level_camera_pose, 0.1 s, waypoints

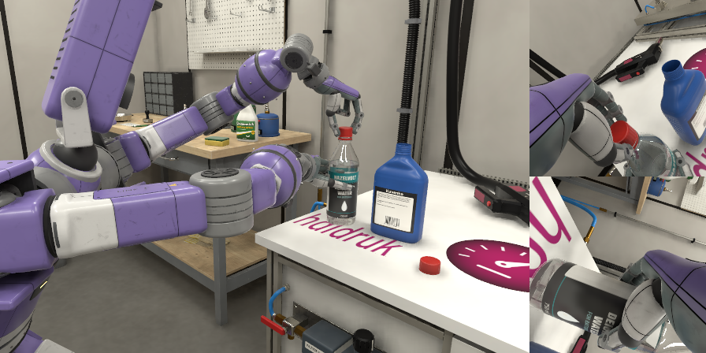R 199 288 990, 92 34 17, -19 0 98, 64, tips 15 7 125, 21 86 125, 4 86 125, -13 85 122. L 201 151 990, 13 99 4, -94 13 -30, 26, tips 16 -23 124, 23 -64 125, 5 -63 125, -10 -41 58. Camera 393, 0 26 96, 100 0 0
R550572497592534517481500598064t500500500i500500500m500500500r500500500 L550538497513599504406513470026t500500500i500500500m500500500r500500500

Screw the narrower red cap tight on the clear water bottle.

R550572497592534518481500598050t502537494i500481498m500490498r500495500 L550538497513599495406514532011t502467489i498518494m500516493r500499498
